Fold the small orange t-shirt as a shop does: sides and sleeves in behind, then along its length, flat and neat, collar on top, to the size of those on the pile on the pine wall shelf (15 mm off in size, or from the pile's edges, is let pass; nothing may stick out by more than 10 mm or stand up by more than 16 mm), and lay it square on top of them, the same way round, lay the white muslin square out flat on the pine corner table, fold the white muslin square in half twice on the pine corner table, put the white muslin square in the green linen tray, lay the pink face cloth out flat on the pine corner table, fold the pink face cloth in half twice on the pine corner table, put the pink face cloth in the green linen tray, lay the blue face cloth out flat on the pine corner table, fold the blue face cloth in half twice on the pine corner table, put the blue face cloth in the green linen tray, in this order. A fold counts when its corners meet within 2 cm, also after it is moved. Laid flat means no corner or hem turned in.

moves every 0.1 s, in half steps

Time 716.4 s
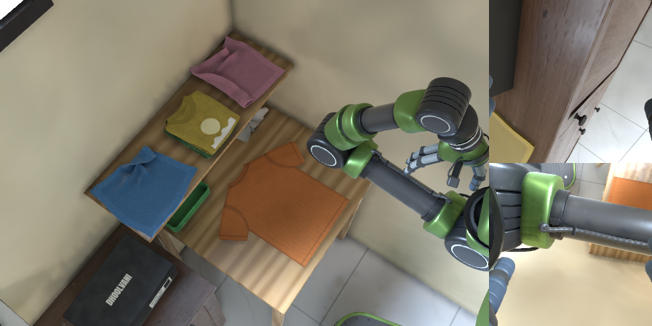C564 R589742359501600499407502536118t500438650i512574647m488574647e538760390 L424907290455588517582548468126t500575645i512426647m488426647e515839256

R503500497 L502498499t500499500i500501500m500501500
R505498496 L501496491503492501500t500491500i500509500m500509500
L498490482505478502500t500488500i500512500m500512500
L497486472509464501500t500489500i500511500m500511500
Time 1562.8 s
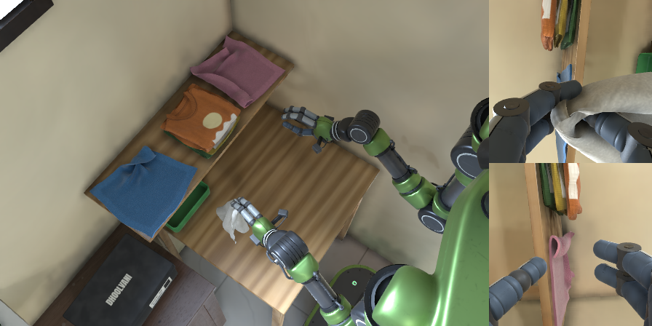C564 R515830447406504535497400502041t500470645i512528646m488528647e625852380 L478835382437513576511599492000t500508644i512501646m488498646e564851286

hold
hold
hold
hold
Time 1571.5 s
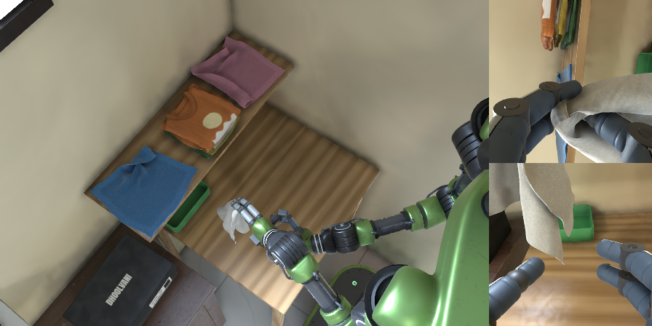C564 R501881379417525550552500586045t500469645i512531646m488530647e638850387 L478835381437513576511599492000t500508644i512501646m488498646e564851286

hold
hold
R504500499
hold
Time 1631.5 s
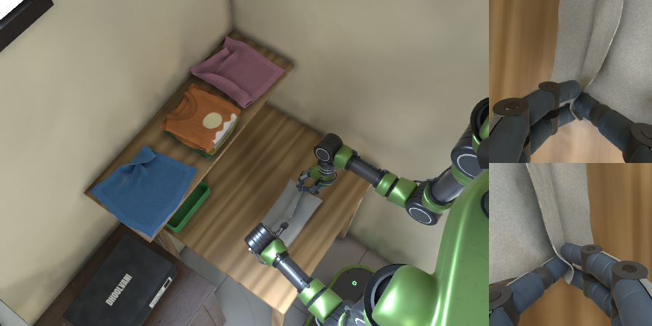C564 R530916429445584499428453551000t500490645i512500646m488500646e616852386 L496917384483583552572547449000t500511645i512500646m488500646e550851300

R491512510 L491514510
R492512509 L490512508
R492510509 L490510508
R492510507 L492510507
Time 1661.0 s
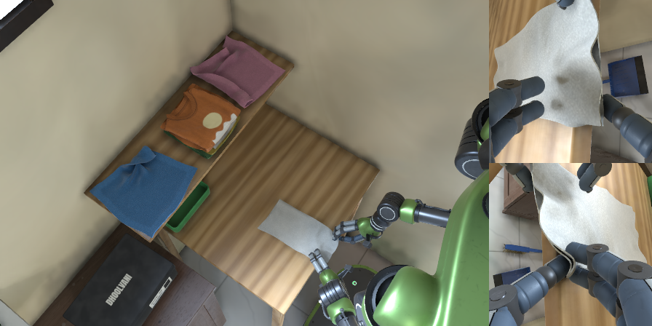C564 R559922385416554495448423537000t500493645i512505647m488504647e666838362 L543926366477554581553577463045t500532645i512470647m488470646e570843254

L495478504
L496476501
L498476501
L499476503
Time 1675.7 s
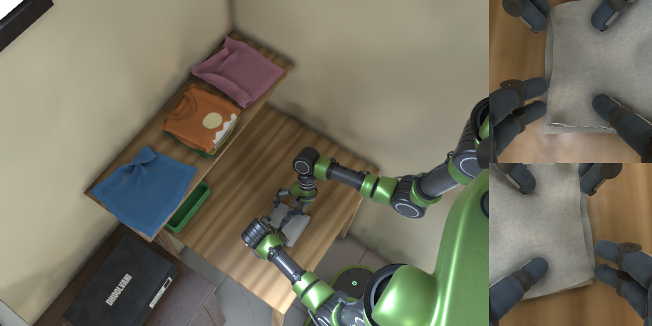C564 R514920410446582481424462554039t500472645i512528647m488528646e606850391 L504920392500582557576538446038t500528645i512472647m488472647e546850306

R527500480 L525500481t500502500
R530500477t500498501 L529500480
R536500475 L534500476
R539500472 L538500474t500503500
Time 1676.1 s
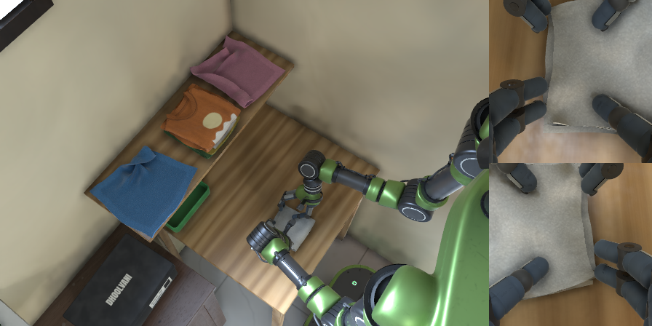C564 R519920407446582481424462554039t500472645i512528647m488528646e610851388 L508920389500582557576538447039t500528645i512472647m488472647e549851302

R544500468t500497501 L543500471
R546500467 L544500468t500503501
R549500464 L546500467t500503501
R549500464 L546500467t500503501
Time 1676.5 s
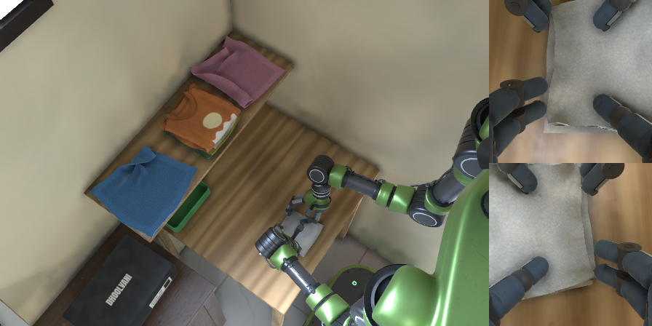C564 R526920402446582481424462554039t500472646i512528647m488528646e618852384 L515920384500582557576538447039t500528645i512472647m488472647e554852297

R547500465t500496500 L544502468
R546502467 L542502469t500503501
R541502471 L539502472
R537500473 L536502475
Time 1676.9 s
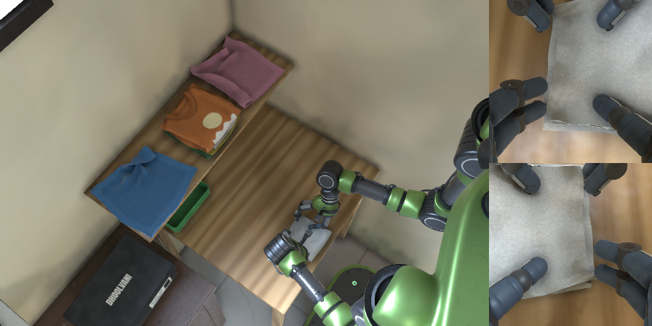C564 R533920397446582481424462554040t500471645i512528647m488528646e625852381 L521920380500582557576538447039t500528645i512472647m488472647e559852291

R532500476 L530502477t500504501
R529500480 L527502480
R525500481t500497501 L524502483
R522500484 L520502485t500505501
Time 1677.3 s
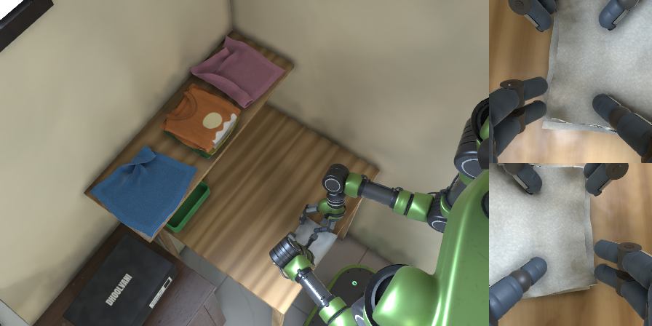C564 R537920394446582481424462554041t500471645i512528647m488528646e630851378 L525920377500582557576538447039t500528645i512472647m488472647e562851287

L515502489
R508502493500500500500
hold
hold
L502502499t500506501
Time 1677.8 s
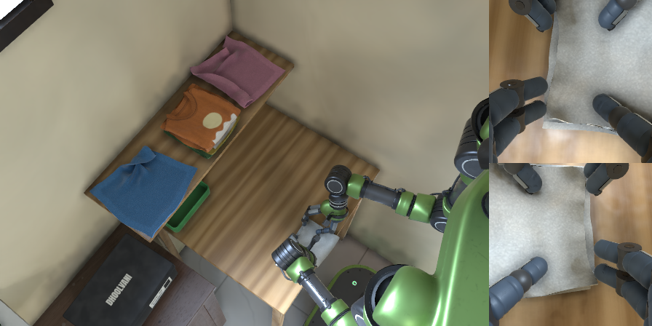C564 R538920393446582481424463554040t500471645i512528647m488528646e632851378 L526920376500582557576538447039t500528646i512472647m488472647e563851285

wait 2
R501500497 L505502496t500506500
R503500497 L507502496
R505500496 L510502492
L510502492t500505501
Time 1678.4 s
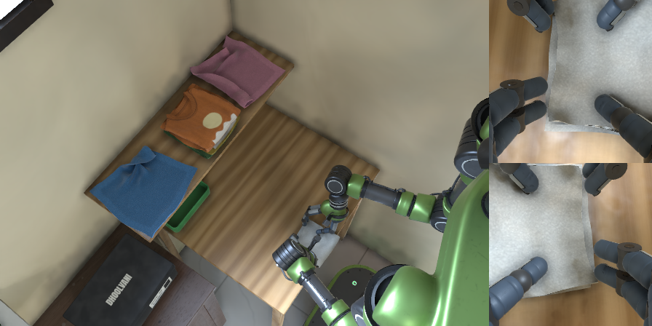C564 R539920393446582481424463554040t500471646i512528647m488528646e632851378 L527920376500582557576538446041t500530645i512472647m488472647e563851285

Rt500496501 L508502493
R503500497 L507500496t500504501
R501488497 L505490496
R501474497 L503476497
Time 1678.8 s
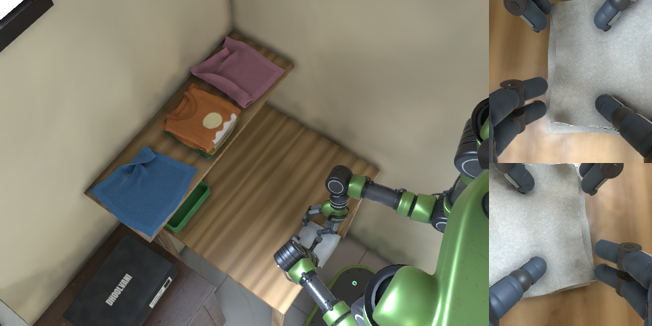C564 R539920393446582481424463554042t500470646i512528647m488528646e632851377 L528920375500582557576537446042t500531645i512472647m488472647e564851284

R501462497t500498500 L502464499t500502501
R503458497t500502499 L503458497t500498500
R517466494501500504500t500503499 L511466488503500503500t500496500
R533478491504498507500 L521478474506502506500
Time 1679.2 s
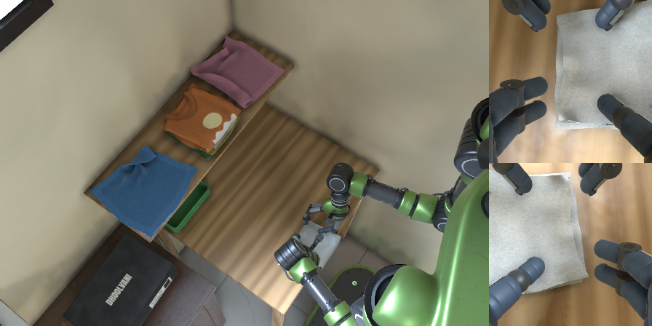C564 R539914393446582481424462554042t500469646i512528647m488528646e634851377 L528915375499582557576538447042t500532646i512472647m488472647e565851282

R546486486506498511500 L528486465509502508500
R554490484506498513500 L533490459510502509500
R556492483506500513500 L534492457510500509500
R556494485506500513500 L534494457510500511500
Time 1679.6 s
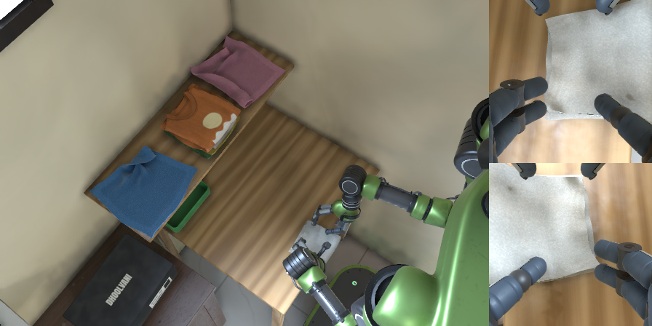C564 R546912391442579482426457552041t500470645i512528647m488528646e643849372 L532913370497579561574543448040t500530646i512472647m488472647e570849274

R554496484508500512500 L533496459510500511500
R553496482508498512500 L533498461510502511500
R548500479508498512500 L533502466510502511500
R545504478507498515500 L536506469511502513500
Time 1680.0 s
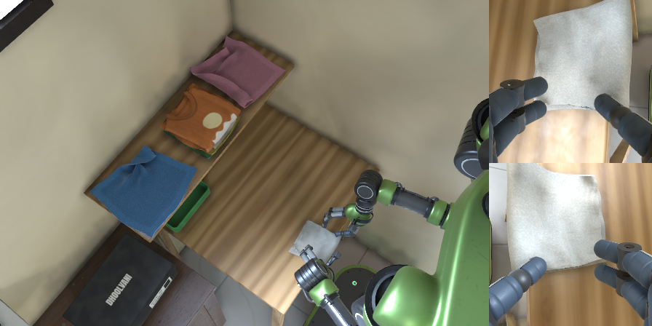C564 R555912388436576486429449549041t500470645i512528647m488528646e653845366 L538912363492575565570551450040t500530646i512472647m488472647e576846264

R542508475508498516500 L535508473513502513500
R539512472508500516500 L536512475513502513500
R537514471510500516500 L537514477513502514500
R537514471510498516500 L537514477513502514500
